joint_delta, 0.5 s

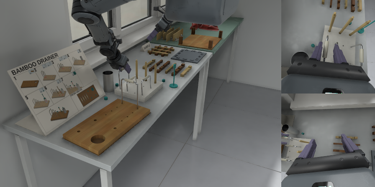R joints 54 95 -95 110 -10 -6 -97, 429 -499 1035, 63 13 -77, 21 -98 0, 84. L joints 71 -8 -124 59 -15 11 -107, 447 -217 924, -3 -65 -76, -100 4 0, 38. Torso joints 597. Base. Camera -256 928 1483, 42 -78 -46, -88 -47 0

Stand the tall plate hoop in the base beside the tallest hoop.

L500499499498500502500462
